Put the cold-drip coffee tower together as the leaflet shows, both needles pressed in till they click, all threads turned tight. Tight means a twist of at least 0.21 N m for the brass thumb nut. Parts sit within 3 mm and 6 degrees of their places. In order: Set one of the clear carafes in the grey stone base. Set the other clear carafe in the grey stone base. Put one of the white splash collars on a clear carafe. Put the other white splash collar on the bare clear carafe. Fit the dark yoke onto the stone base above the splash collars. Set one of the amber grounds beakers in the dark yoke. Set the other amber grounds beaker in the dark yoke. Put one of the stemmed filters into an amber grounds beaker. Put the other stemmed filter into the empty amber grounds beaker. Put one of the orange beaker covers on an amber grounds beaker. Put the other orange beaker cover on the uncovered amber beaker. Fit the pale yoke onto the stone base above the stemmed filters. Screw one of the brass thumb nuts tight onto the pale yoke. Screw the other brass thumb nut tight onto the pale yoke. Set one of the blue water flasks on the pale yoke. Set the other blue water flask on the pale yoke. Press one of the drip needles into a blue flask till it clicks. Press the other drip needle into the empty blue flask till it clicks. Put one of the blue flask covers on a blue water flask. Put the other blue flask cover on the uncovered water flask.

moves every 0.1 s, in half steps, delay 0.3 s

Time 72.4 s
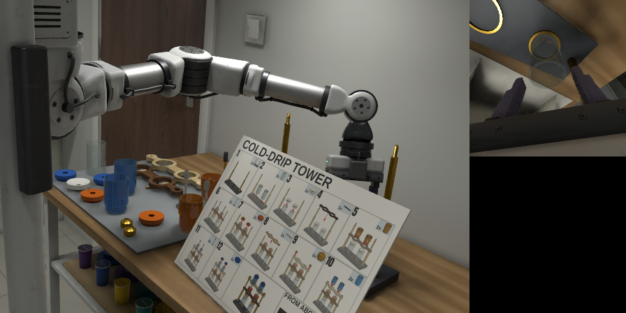C518 R569610490499597474600500494071e479543518

R461398519506500501500
R445406528508500501500e450436511
R428424536508500499500
R413448544508500499500
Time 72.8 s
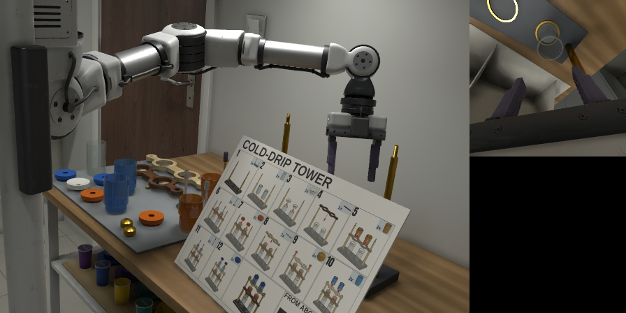C518 R566587492499597477600500494071e476532519

R402472548508500501500
R398492550508500501500
R397506552508500501500
R397512554508500501500e399516528
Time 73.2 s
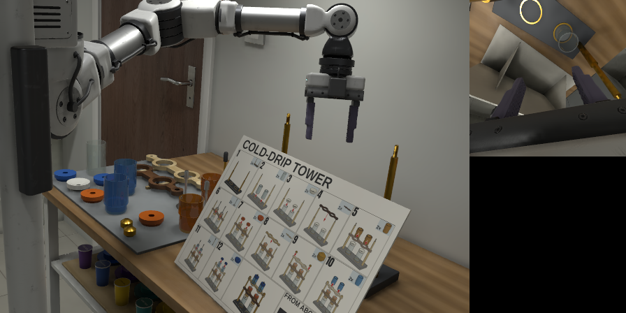C518 R552571499500599483600499494071e462520523

R399510556508500501500e400526524
R399510558508500501500e397518513
R401510558508500501500e396506503
R401510558508500501500e400502495
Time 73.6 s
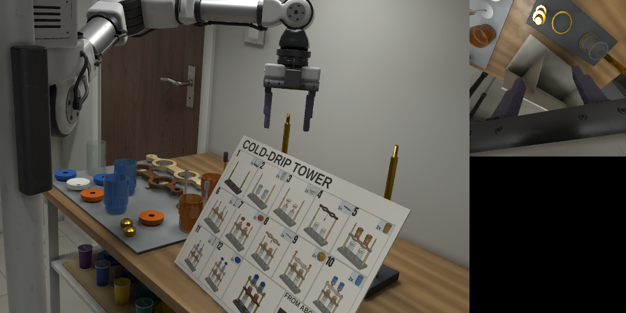C518 R531571510500599489600500494071e441519529

R402510560508500501500
R404510563508500501500
R404510565508500499500
R404510565508500501500
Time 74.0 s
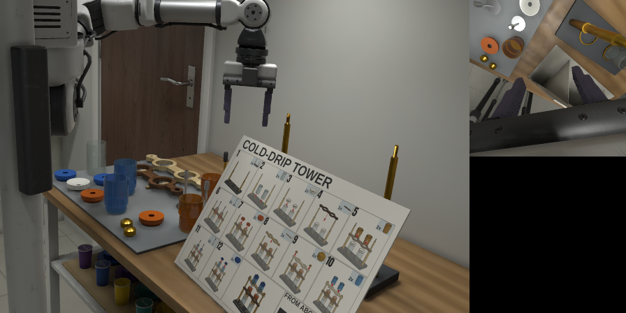C518 R510573522500600495600500494071e419521530

R405510567508500501500
R409510568508500501500
R409508572508500499500
R409508572508500499500e432504466
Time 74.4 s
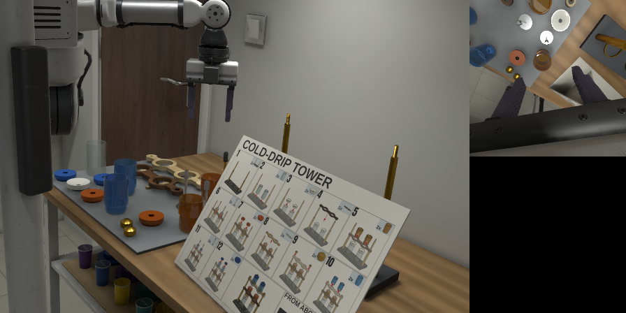C518 R490575536500600500600500494071e399524527

R409508572508500501500e441492463
R410508574510500501500e450496466
R412508574508500501500e456508471
R414508576508500499500
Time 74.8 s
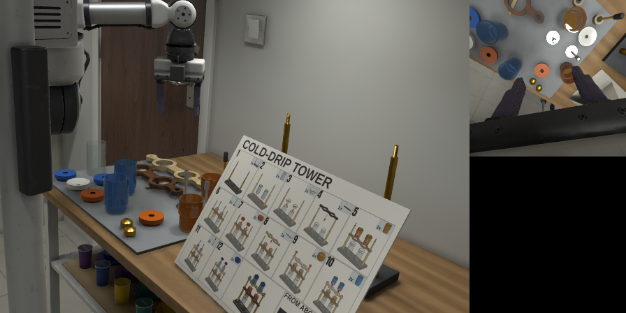C518 R471577550501600506600499494071e384526520

R414510578508498499500
R416510579508498499500
R416508579508500501500
R418508579508500501500
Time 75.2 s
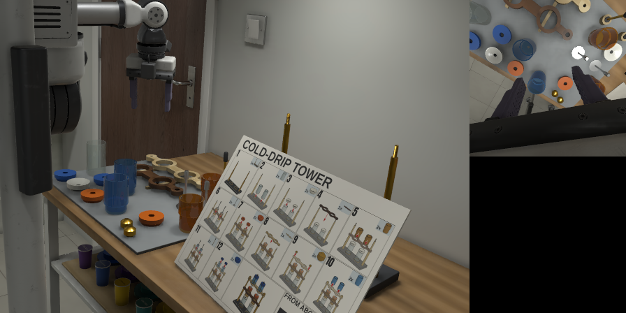C518 R453578566501599511600500494071e374527514

R417508581506500501500
R419510583506500499500
R424516580506500499500
R428526576508500501500
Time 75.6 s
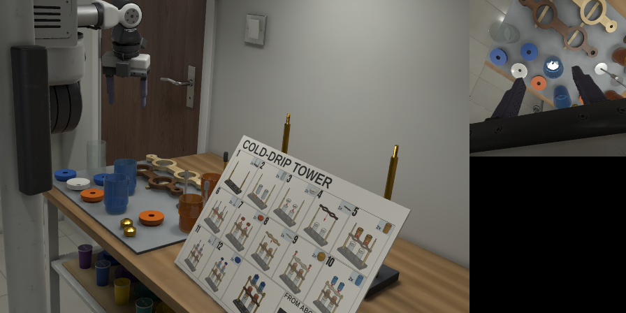C518 R436580582501599516600500494071e369531511

R440538566508500501500
R456550550
R471562534504500499500
R480576523506500501500
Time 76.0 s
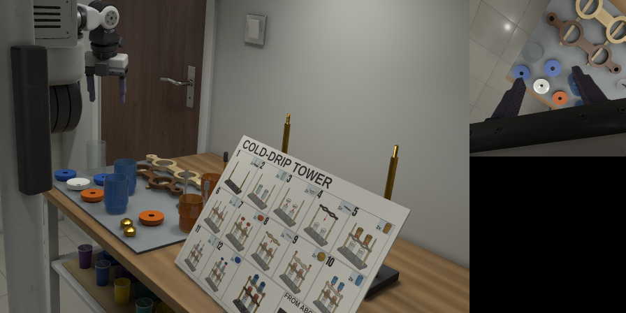C518 R420584599501598520600500494071e369535512

R486574514
R493558507502498500500
R500534502
R500516500
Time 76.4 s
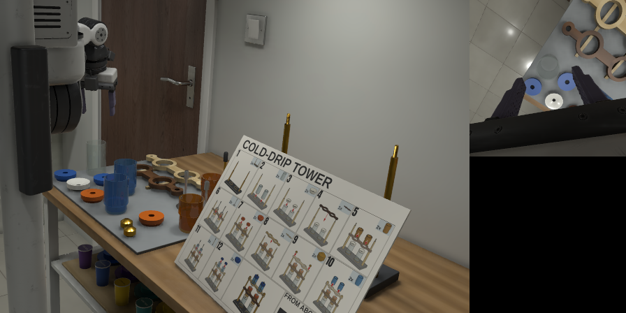C518 R413596607501597523600500494071e369542513

hold
hold
hold
R503514496
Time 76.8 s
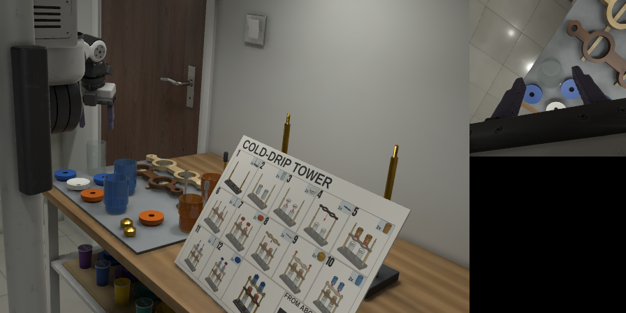C518 R412605608501597524600500495071e369546513

R501532494502500500500
R501548492
R501554494
R501554496
R500548500
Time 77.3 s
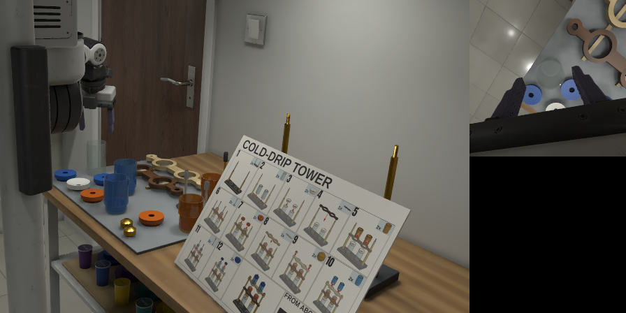C518 R412608607501597524600500495071e368548513

R500538500
R500526500
R500514500
hold
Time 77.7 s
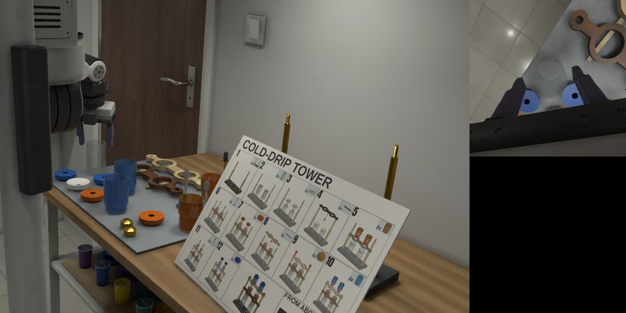C518 R412618607501597525600500495071e367553512

hold
R500500500500500500476
hold
hold
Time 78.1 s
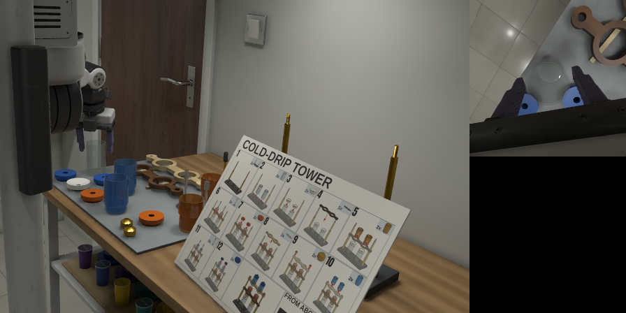C518 R412622607501597525600500494071e368554512

hold
hold
hold
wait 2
R500482500
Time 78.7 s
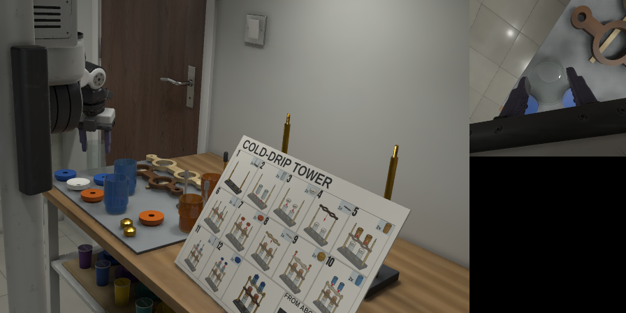C518 R412622607501597525600500494055e368554512

R502460498
R511432494
R525416483
R549418467
R572430452500498500500e502466500
R585440444
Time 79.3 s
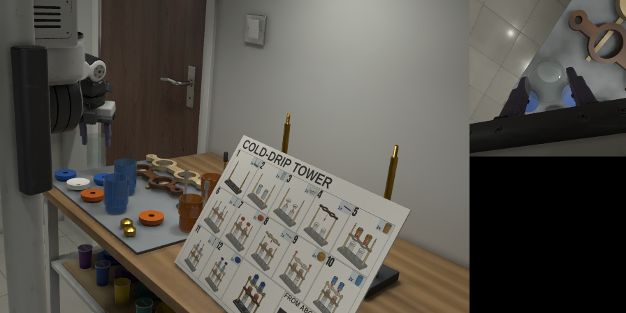C518 R413615606501597525600500495055e367551512

R590446440498496500500
R592448441
R592448441
R590448440500498500500
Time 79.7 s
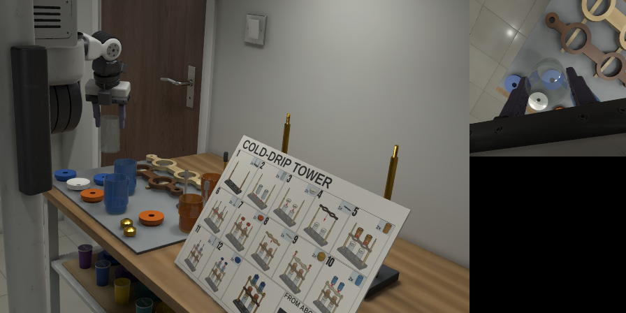C518 R426599597501597525600500496055e367542512

R590446440500496500500
R590448440
R590448440498498500500
R590448440498496500500
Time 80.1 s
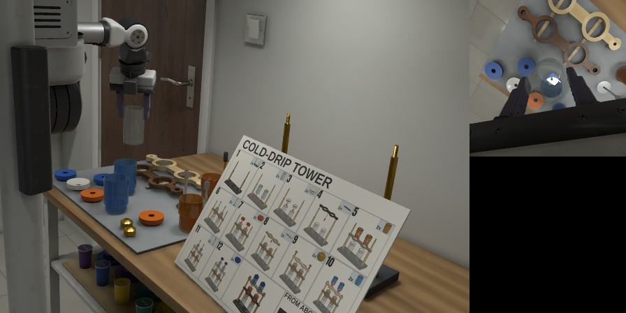C518 R444589585500597525600500498055e372535514

R589446442
R589448442500496500500
R590448440
R590448440500496500500
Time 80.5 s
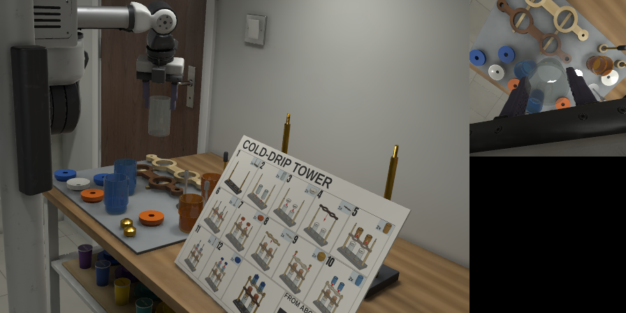C518 R463578572500597525600500500055e381527518

R590446440500496498500
R589446442
R589446442498496500500
R590448440498496500500
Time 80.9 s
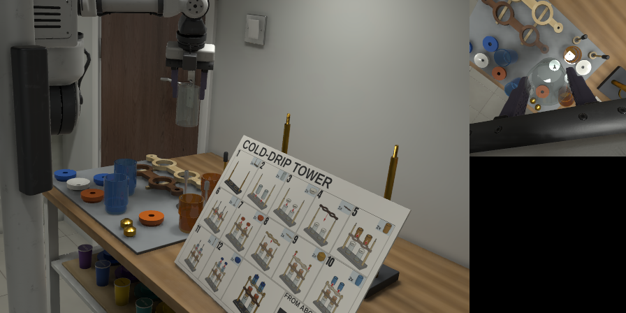C518 R481567560499597525600500503055e394518522

R590448440500496500500e588476507
R589448442e593496512
R589448442500496500500e598496506
R590450440500496500500e598482494
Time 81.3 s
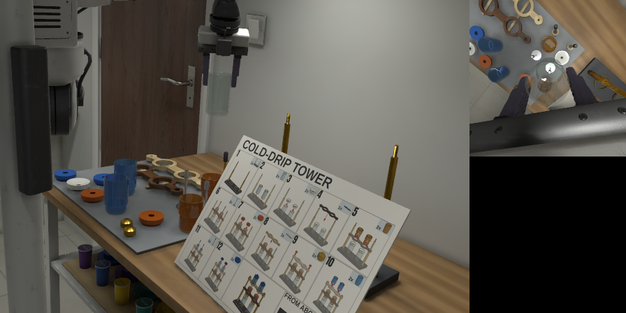C518 R499556547498597524600500506055e410510524

R592454439500496500500
R594464437500496498500
R594480439500494498500
R585500446
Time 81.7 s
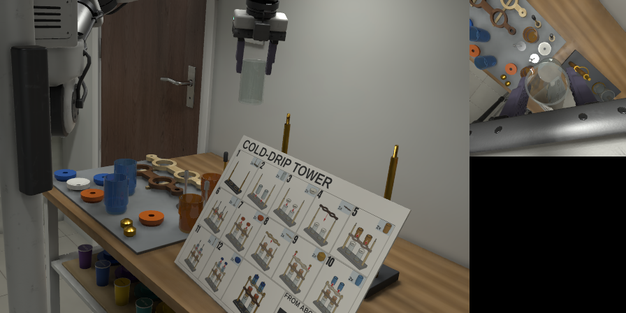C518 R518545535497597524600501509055e430508525

R571520454500496500500
R558546462500496500500
R549568467500494500500
R538592475
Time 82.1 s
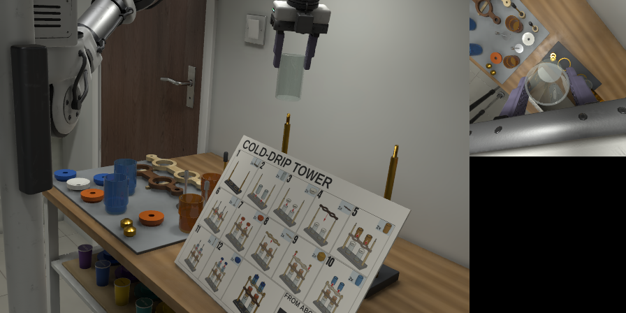C518 R536540522497597524599500512055e450504520

R527608484500496498500
R513616492500496498500
R507618497498496500500
R502618498
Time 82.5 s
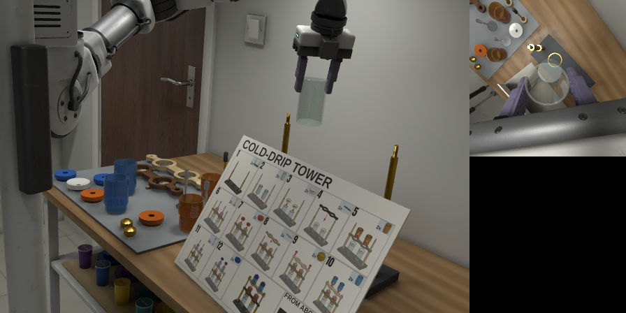C518 R547553515496597524599501516055e461510519

R500618500500498500500
R498618500500498498500
R500618500
R500612500500498500500
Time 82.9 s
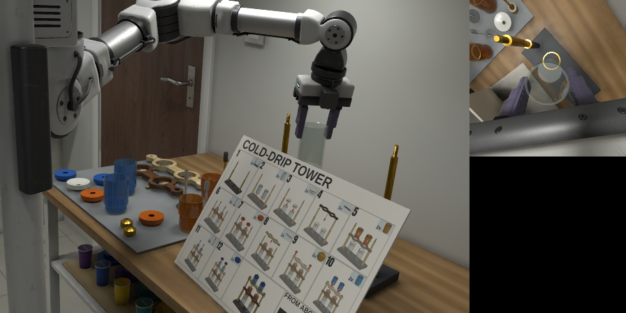C518 R549578514495597524598501518055e463520522

R500602500500498500500
R500578500500498500500
R500552500
R500524500
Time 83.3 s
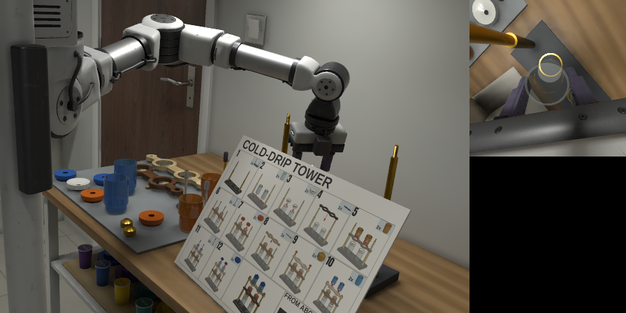C518 R549602514495597524598500519055e465532525

hold
hold
hold
hold
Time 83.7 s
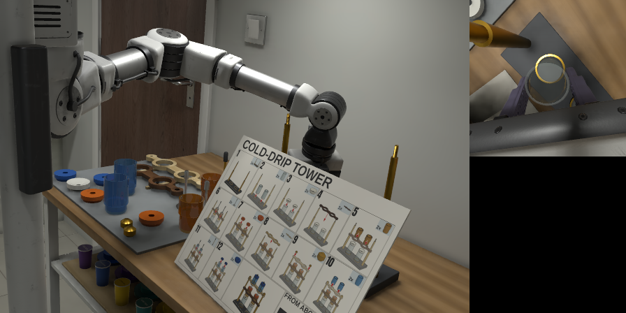C518 R549615514495597524598500520055e466538525

R500508500
R500516500
R500522500
R500518502
R500510500
hold
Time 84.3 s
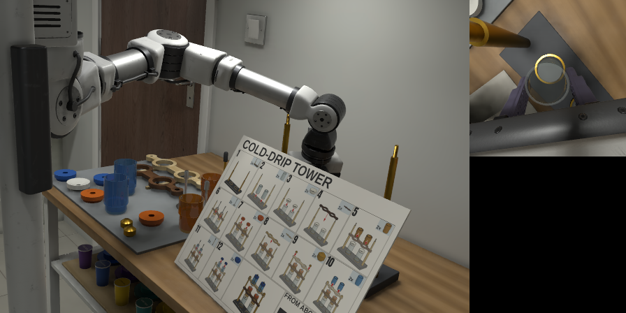C518 R549616514495597524598500520055e466539526

hold
R500504500498500500516
hold
hold
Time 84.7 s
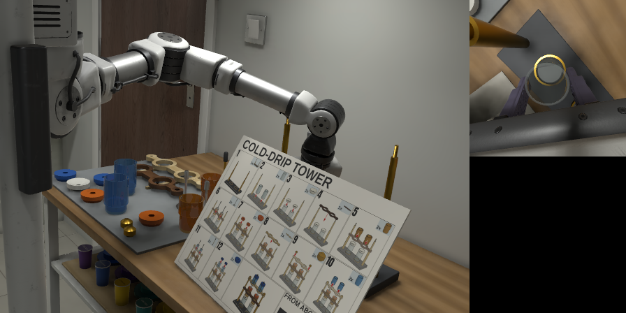C518 R549618514495597524598500520055e467540525

hold
hold
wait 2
R500500500
R500488500
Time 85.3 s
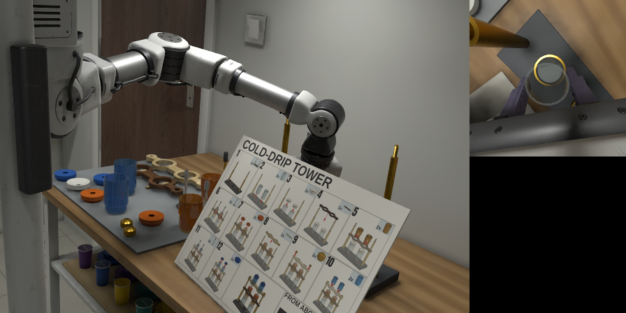C518 R549618514495597524598500520055e467540526

R500472500
R500450500500500500504
R500424500
R498404500
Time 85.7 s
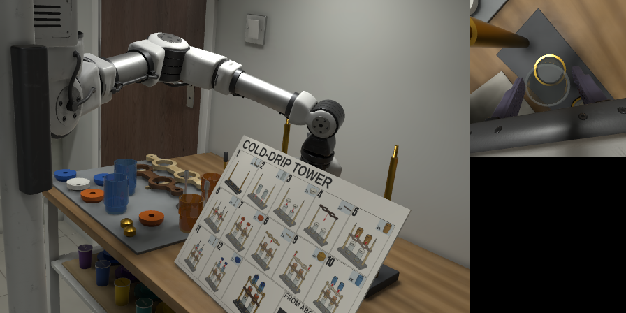C518 R549618514495597524598500520071e466540526

R495392503498502500500
R493388505496504499500
R489386508496504499500
R482388514496506499500
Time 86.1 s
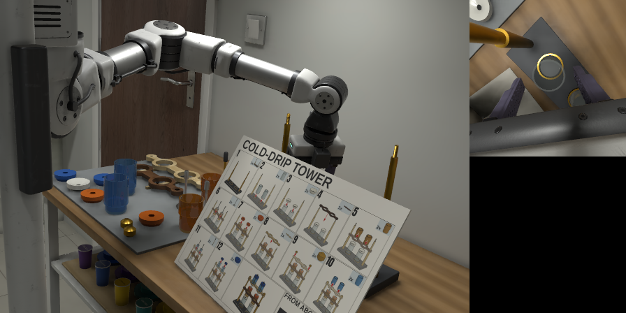C518 R549604514495597523598500520075e465532525

R475390521496506499500
R465400529494506499500
R452414539492508499500
R438438552490510501500
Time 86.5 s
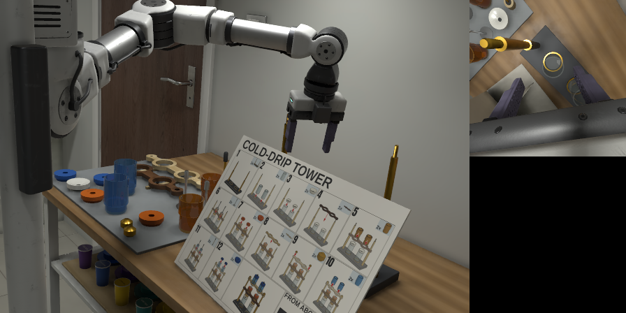C518 R546580516497598521599500517075e459521524

R424468564490512501500
R419500567490510501500
R419528567490510499500
R426554562492510499500
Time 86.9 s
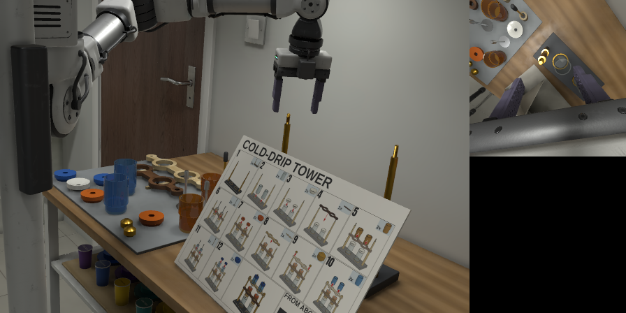C518 R537562524498599516599500511075e448515526

R434574553492510501500
R447590543492508501500
R459600534494506501500
R468606528494506501500
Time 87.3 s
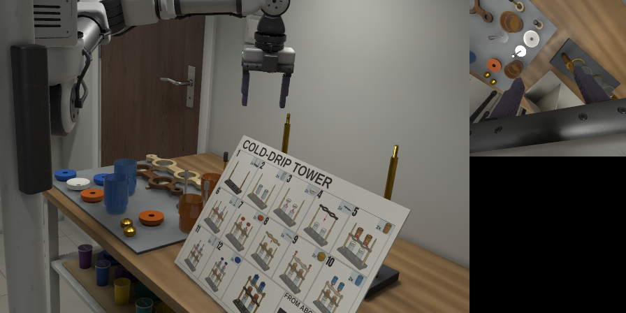C518 R521567537500600509600499504075e430520530

R475610521
R482612515496504499500e482570510
R488612510496504499500e487566506
R493610507496504499500e497558504
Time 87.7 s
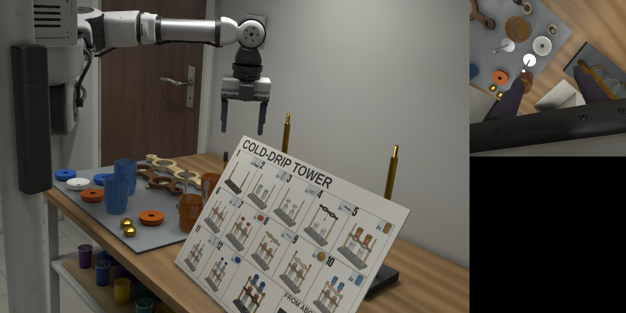C518 R511587545500600504600500498075e421532533

R495606503e499554504
R498586502500502500500
R498560500
R498538500
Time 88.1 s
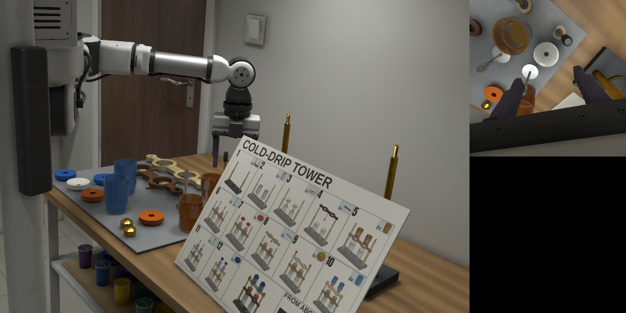C518 R509610547500600500600500495075e418545534

hold
hold
hold
hold
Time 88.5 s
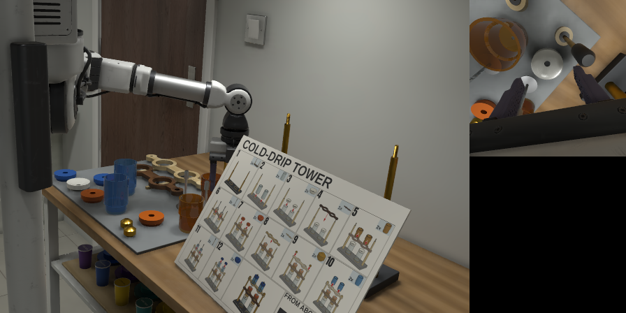C518 R508624548500600500600500494075e419552535

R500518502
R499536504498500500500
R502550502
R502552502
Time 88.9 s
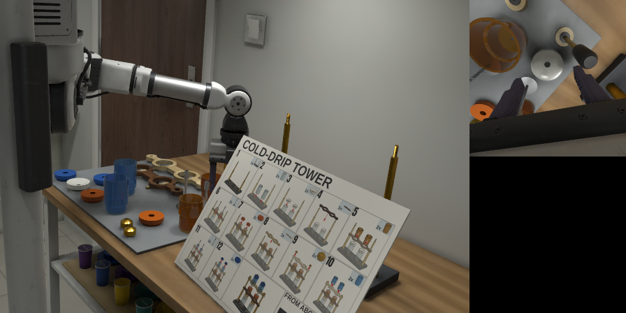C518 R508624548500600500600500494075e419552535

R500544502
R500530500
R498514500
hold
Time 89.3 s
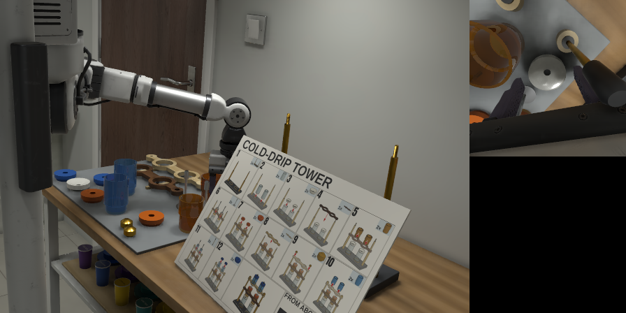C518 R508633548500600500600500494075e420557534

hold
R500500500500500500476
hold
hold
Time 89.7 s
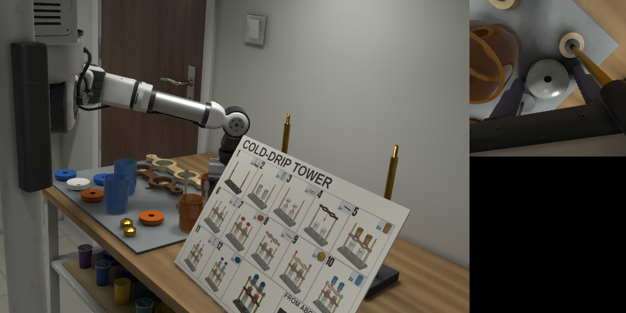C518 R508637548500600500600500494075e420559534

hold
hold
hold
hold
hold
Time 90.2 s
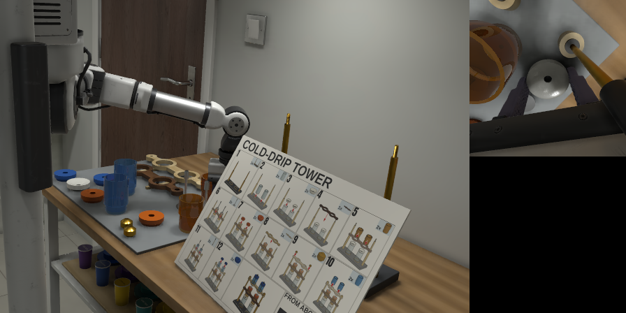C518 R508637548500600500600500494057e420559534

R500482500500500500490
R500462500
R500434500
R500412498
R503394496
R503386494e494452499
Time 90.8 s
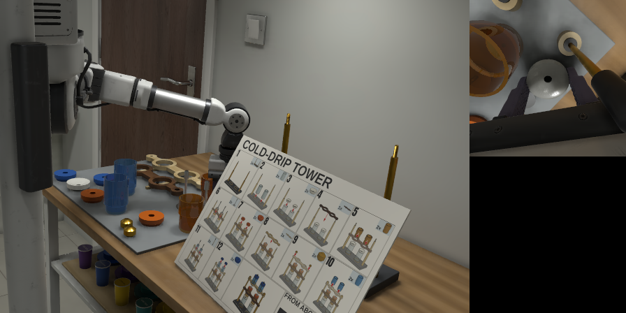C518 R508633548500600500600500494057e419557534

R503384492e496450497
R503384490
R506384487
R509386483
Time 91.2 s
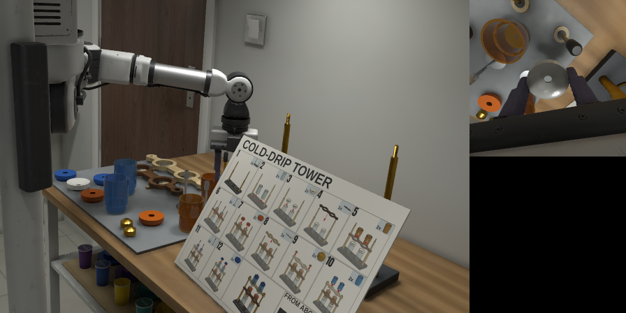C518 R508613548500600500600500494057e418546535

R512390475
R515394468
R518412460
R521434451
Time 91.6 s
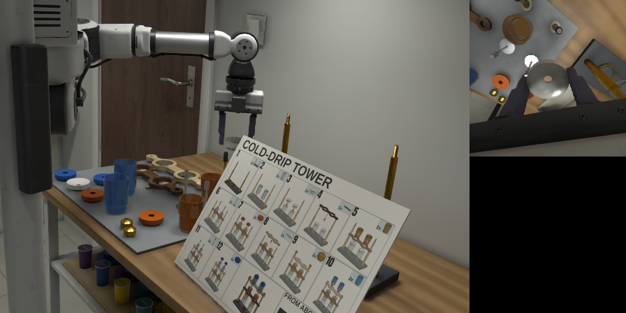C518 R509589545500600500600500494057e419535533

R530468436
R540496421
R551516412
R562526410
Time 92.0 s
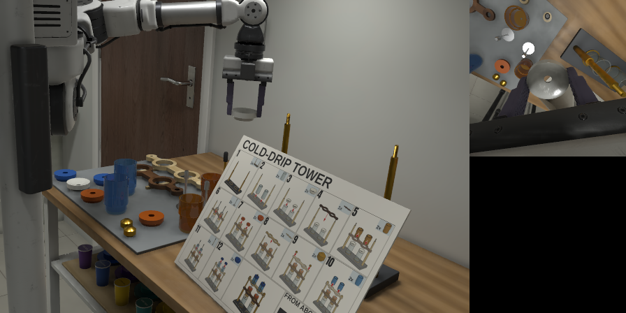C518 R513570537500600500600500495057e423525532

R571530413
R580530421
R587528428
R592528435
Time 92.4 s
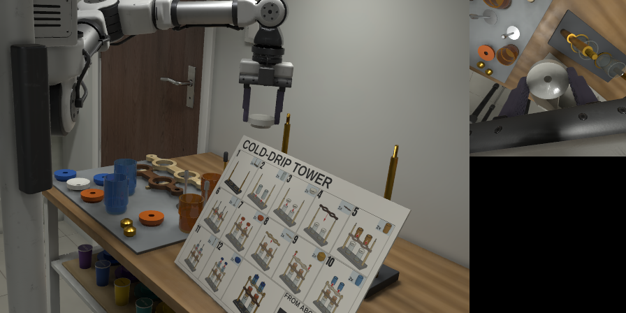C518 R523572520500600500600500495057e433524531

R596528441
R601528448
R599528456
R594534463
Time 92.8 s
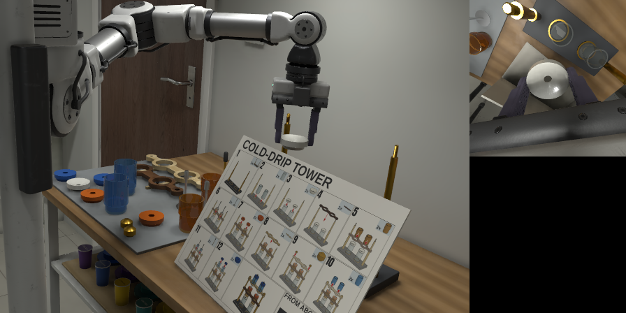C518 R540578504499600500600501495057e452525528

R577548473
R555566482
R534582491
R519588495
